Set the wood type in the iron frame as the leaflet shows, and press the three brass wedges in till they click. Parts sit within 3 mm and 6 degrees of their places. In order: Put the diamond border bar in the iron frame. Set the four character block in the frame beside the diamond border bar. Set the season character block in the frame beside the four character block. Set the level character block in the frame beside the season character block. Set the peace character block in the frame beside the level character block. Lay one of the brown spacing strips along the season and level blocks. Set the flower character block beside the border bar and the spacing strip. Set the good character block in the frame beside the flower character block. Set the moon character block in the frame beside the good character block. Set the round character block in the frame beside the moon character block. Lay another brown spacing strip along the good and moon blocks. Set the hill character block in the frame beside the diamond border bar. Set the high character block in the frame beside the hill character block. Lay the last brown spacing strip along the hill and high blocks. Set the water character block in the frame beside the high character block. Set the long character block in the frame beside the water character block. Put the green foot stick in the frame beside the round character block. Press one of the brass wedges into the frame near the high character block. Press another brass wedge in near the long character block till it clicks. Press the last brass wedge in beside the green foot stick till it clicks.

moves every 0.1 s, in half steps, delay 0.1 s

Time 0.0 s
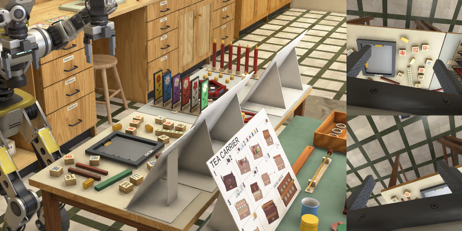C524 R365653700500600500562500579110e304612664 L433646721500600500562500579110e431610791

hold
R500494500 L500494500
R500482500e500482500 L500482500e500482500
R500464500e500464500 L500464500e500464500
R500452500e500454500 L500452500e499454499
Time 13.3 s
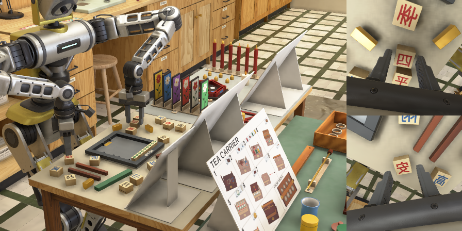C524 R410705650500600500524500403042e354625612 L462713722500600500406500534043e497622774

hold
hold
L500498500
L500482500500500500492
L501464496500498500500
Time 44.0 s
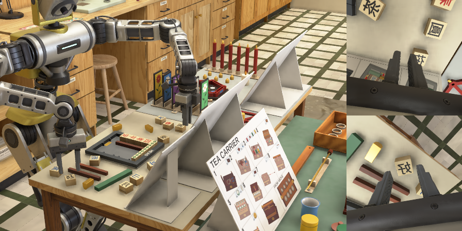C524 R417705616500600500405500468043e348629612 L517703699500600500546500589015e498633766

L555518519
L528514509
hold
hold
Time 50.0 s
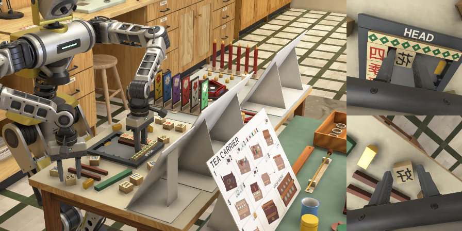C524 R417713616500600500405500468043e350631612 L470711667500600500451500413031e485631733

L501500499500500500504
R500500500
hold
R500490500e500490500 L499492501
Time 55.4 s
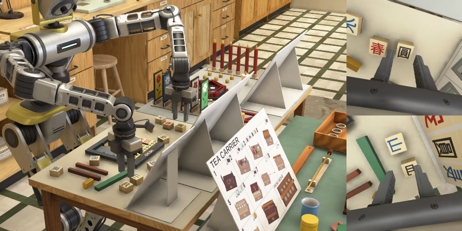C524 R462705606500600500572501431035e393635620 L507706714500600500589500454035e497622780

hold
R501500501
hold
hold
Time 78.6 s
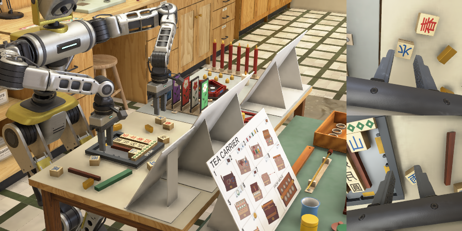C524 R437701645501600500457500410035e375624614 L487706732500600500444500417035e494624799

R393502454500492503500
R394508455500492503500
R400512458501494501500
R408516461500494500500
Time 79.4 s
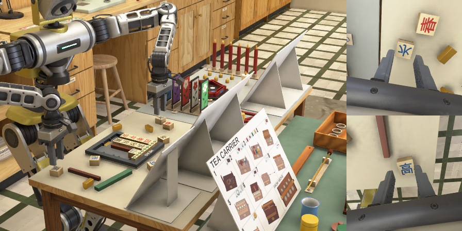C524 R403705630500600500464500407035e335631615 L487706732500600500444500417035e494624799

R499500499500500500500
hold
R501502501500500500508
R500516500e510496499
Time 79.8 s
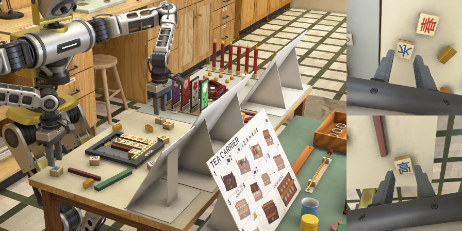C524 R403706630500600500464500407039e335632615 L487706732500600500444500417035e494624799

R500530500
R501532499
R500528500
R499518499
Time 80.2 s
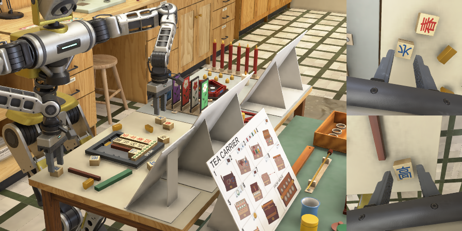C524 R403712630500600500465500407043e337632615 L487706732500600500444500417035e494624799

hold
hold
hold
R500500500500500500481
hold
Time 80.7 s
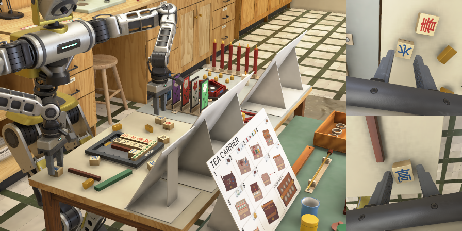C524 R403713630500600500464500407042e337632615 L487706732500600500444500417035e494624799

hold
hold
R500490500500500500492
R501472501
R508454506
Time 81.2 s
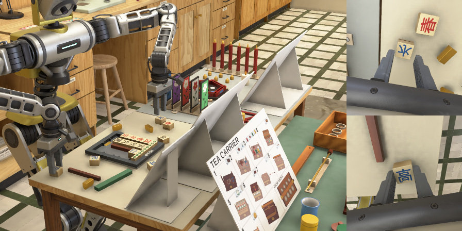C524 R403711630500600500464500407031e336632615 L487706732500600500444500417035e494624799

R523440512500502500500
R548442526500504500500
R576462543500506500500
R600480556501508501500
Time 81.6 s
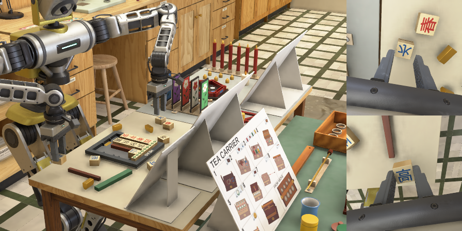C524 R410700634500600499462500407031e346627613 L487706732500600500444500417035e494624799

R611490562500510500500
R614496565500510500500
R614504565501508499500e637490523
R611510562501508499500
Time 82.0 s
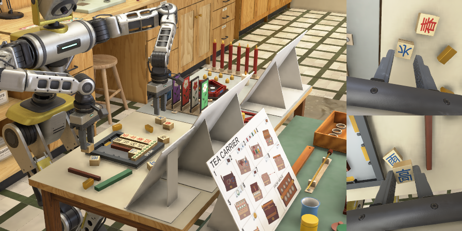C524 R430698646499600500457499410031e369624613 L487706732500600500444500417035e494624799

R604516558499508499500
R587520549499508499500
R566524536500506497500
R541520522500504497500
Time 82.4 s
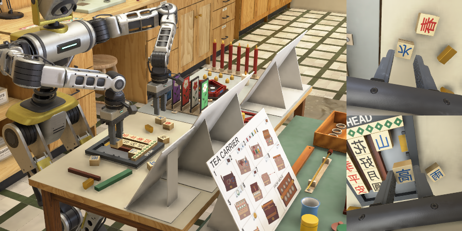C524 R454701660499600500451499413031e398627623 L487706732500600500444500417035e494624799

R518510507
hold
hold
hold
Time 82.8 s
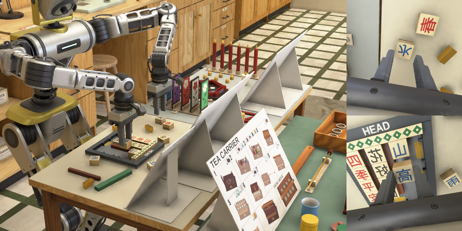C524 R458703662500600500450500413031e400627624 L487706732500600500444500417035e494624799

hold
R500512497
R500524497
R501530499
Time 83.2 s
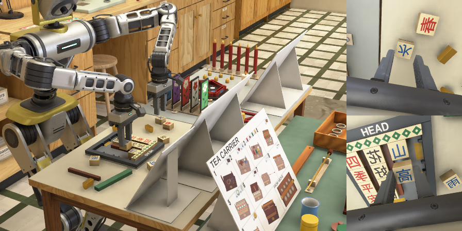C524 R458706661500600500450500413031e400629624 L487706732500600500444500417035e494624799

R503528500
R503522503
R504514504
R503508500
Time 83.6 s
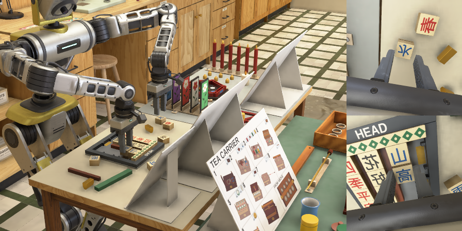C524 R458711662500600500450500413031e401631625 L487706732500600500444500417035e494624799

R500504497
hold
hold
hold
R501500499500500500510
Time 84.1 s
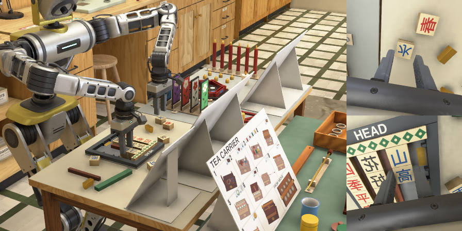C524 R458711661500600500450500413031e401632624 L487706732500600500444500417035e494624799

R501500499500500500504
R500492500
R500478500
R493468496
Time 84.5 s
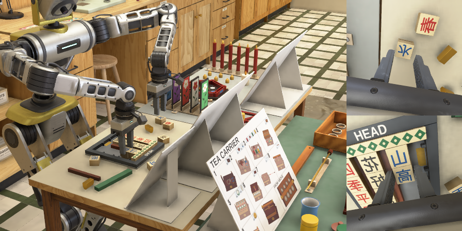C524 R458710661500600500450500413035e401631624 L487706732500600500444500417035e494624799

R479464487
R457468467e452474474
R428478447e420474461
R407488431
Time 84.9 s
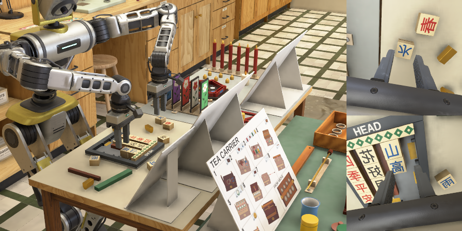C524 R454704658500600500450500413035e395627621 L487706732500600500444500417035e494624799

R398498424
R398506424
R403514430
R419520440
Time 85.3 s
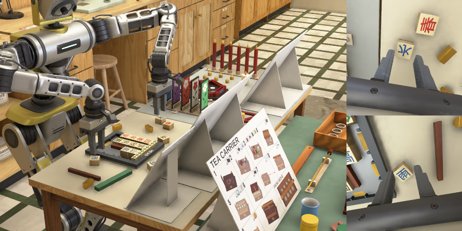C524 R433703642501600500450500413035e370626613 L487706732500600500444500417035e494624799

R438526454
R464524471
R483512489
R497504497
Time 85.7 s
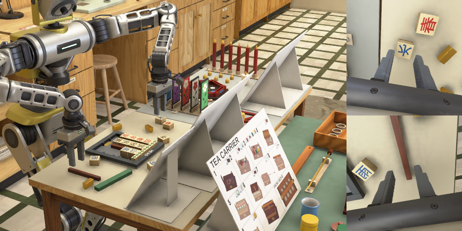C524 R419708632500600500450500413035e353630612 L487706732500600500444500417035e494624799

hold
hold
R500516500500500500488e508500500
R499532501e510504499
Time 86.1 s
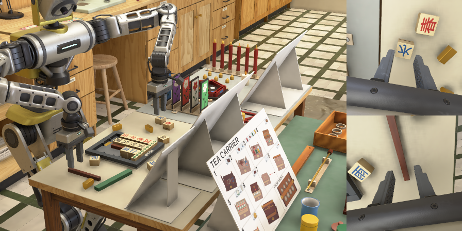C524 R419708632500600500450500413035e353630612 L487706732500600500444500417035e494624799

R501538501
R501532501
R500520500
hold
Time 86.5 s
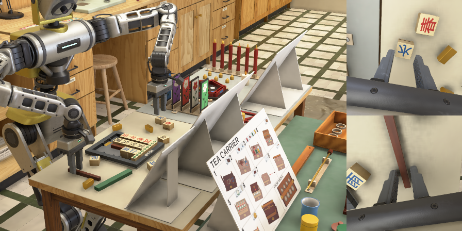C524 R419716632500600500450500413023e356632611 L487706732500600500444500417035e494623798

hold
hold
R500498500500500500484
hold
R500500500
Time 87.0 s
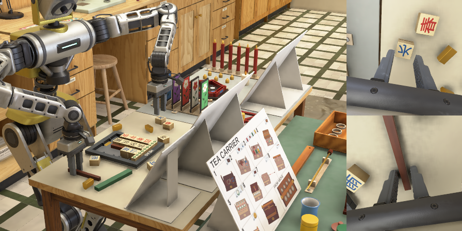C524 R419716632500600500450500413015e356632611 L487706732500600500444500417035e494623798

hold
R500492500
R500474500500500500496
R506452506
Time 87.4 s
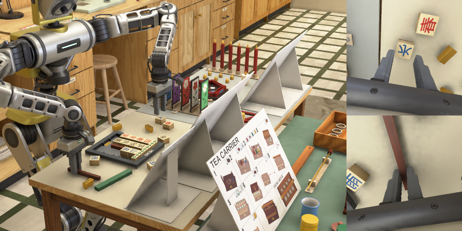C524 R419713632500600500450500413011e355631612 L487706732500600500444500417035e494623798

R513436516
R527442533
R546464556e564478502
R560486570e590480507
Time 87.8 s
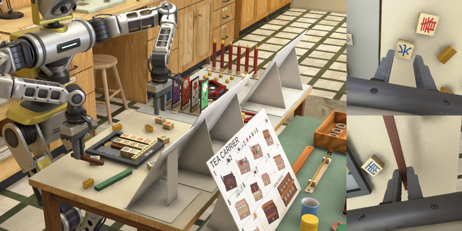C524 R425702639500600500450500413011e361627612 L487706732500600500444500417035e494623798

R566498578
R566506578
R561512574
R552516561
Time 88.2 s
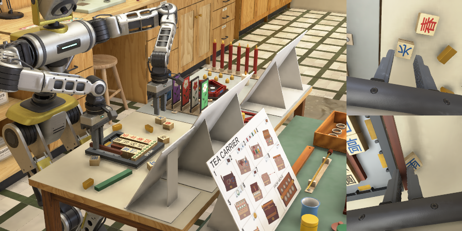C524 R438703655500600500450500413011e383626616 L487706732500600500444500417035e494624799

R539522549
R524520530
R510510513
hold
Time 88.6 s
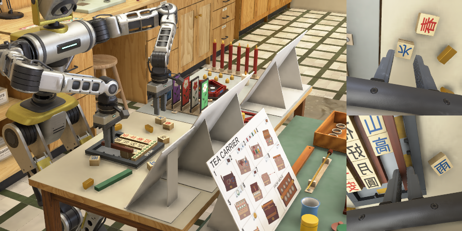C524 R444707662500600500450500413011e391628619 L487706732500600500444500417035e494624799

hold
hold
hold
R501512499 L503516500500502500508
R501524499 L503532500
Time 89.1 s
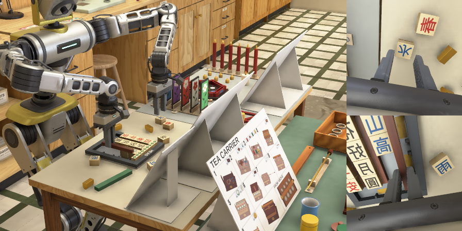C524 R444707662500600500450500413011e391629619 L487707732500600500444500417043e494624798

R501530499e510508504 L500536500
R501528499 L500528500
R501524499 L500516500
R501518499
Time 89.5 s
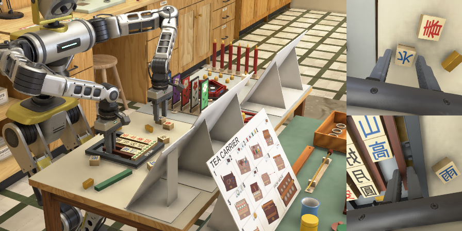C524 R445714662500600500450500413011e393631620 L487713732500600500443500418043e495626796

hold
hold
hold
R500500500500500500510 L500500500500500500481
R500500500500500500504
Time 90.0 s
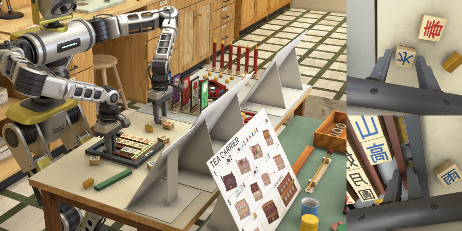C524 R445714662500600500450500413011e393631620 L487713732500600500443500418043e495626796

hold
hold
R500492500 L500490500
R501478501 L500474500500500500492
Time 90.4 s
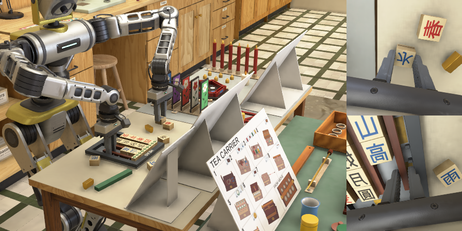C524 R445714662500600500450500413015e393631620 L487713732500600500443500418031e495626796

R506460494500504500500 L497456494500506500500
R516444482500510500500 L493444484500520500500
R536446462500520500500 L483448466500544500500
R559458440500532500500 L469466443500574500500
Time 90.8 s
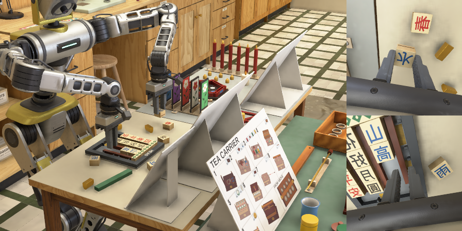C524 R449704658500600500444500417015e391627619 L485702729500600500431500428031e495622796

R574474422500542500500 L460482427500596500500e512480418
R583482413500548500500 L456488420500606500500e508484405
R582490415500548500500 L457490416500608500500e504490404
R577498419500544500500 L454494416500610500500e500498405
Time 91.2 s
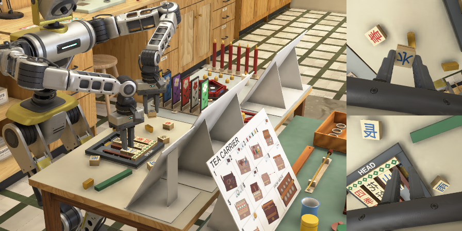C524 R465699641500600501420500441015e397627622 L476699712501600500400501495031e497619776

R566510430499536501500 L454496416499610501500e494504408
R550516448497528500500 L454498416499610501500e490510412
R530516468499518499500 L456500417499610501500e483512411
R513508485499508499500 L453504417500610500500e478512415
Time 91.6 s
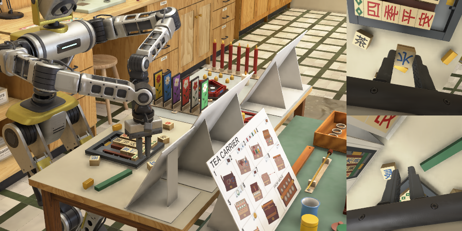C524 R476701630499600501409500458015e405631627 L468698696500600500421500562031e496620761

L453508417500610500500e471516413
R500500500 L454510416499612501500
L457512419499608501500
L460514425497600500500
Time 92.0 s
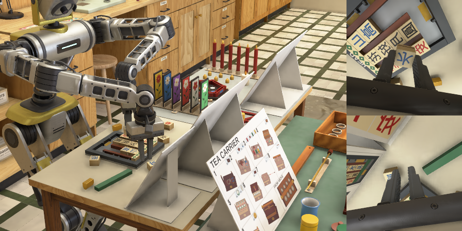C524 R477702629500600500408500460015e406632628 L458700678499600501492499600031e489624742

L467516437499584499500
L474516453499564499500
L483512472500542500500
L493506487
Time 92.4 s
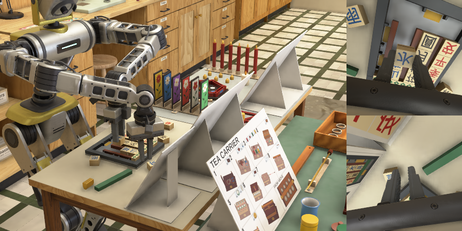C524 R477702629500600500408500460015e406632628 L451703666500600501548499587031e481630728

L499502496499504501500
hold
L501500501
L501506501
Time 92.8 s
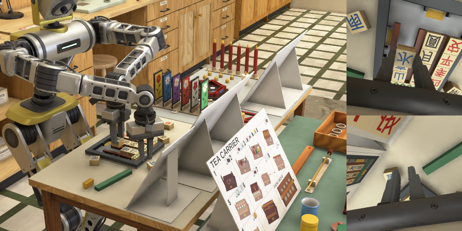C524 R477702629500600500408500460015e406632628 L451704665499600500550500587031e481630728

L500516500
L500526500
L501530499
L504526499
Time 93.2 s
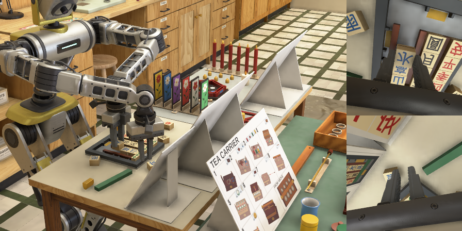C524 R477702629500600500408500460015e406632628 L451709665499600500550500587031e481633728

L503520500
L501514499
hold
L500502500
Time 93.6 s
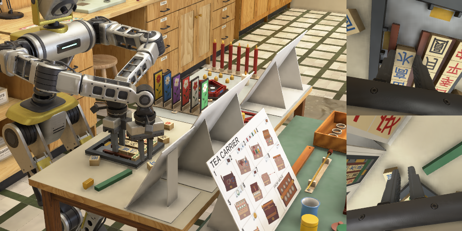C524 R477702629500600500408500460015e406632628 L451712665500600500550500587031e480635727

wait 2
R500500500500500500528 L500502500500500500510
L500502500500500500504
L500500500
hold
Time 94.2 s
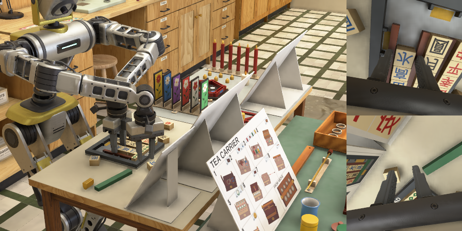C524 R477702629500600500408500460043e406632628 L451712665500600500550500587035e480635727

L500492500
L500478500
R507502510 L504466507500496500500
R517506528 L511462523500488500500
